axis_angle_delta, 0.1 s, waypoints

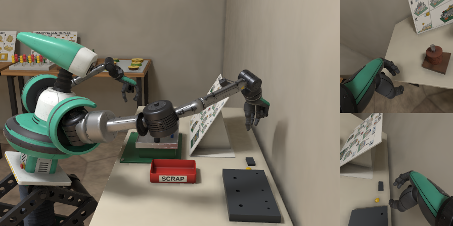R 685 -420 198, 1 2 -100, 89 46 1, 42, tips 15 18 124, 23 75 125, 6 75 125, -10 40 66, -22 39 59. L 561 350 116, 0 0 -100, -100 1 0, 38, tips 16 -20 124, 24 -73 126, 6 -73 125, -10 -40 66, -22 -40 59. Base. Camera -262 -1374 692, 50 80 -33, 85 -53 0

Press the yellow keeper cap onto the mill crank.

right position: 0.2 -0.4 -7.9; rotation: -0.13 -0.03 -0.99 3.3; gripper: 4.2; thumb: 0.0 0.0 0.0; index: 0.0 0.1 0.0; middle: 0.0 0.1 0.0; ring: 0.0 0.0 0.0; little: 0.0 0.0 0.0
left position: 0.0 0.0 -0.1; rotation: -0.27 0.30 -0.91 0.2; thumb: 0.0 0.0 0.0; index: 0.1 0.1 0.0; ring: 0.0 0.0 0.0; little: 0.0 0.0 0.0
base: 0.0 0.0 0.1
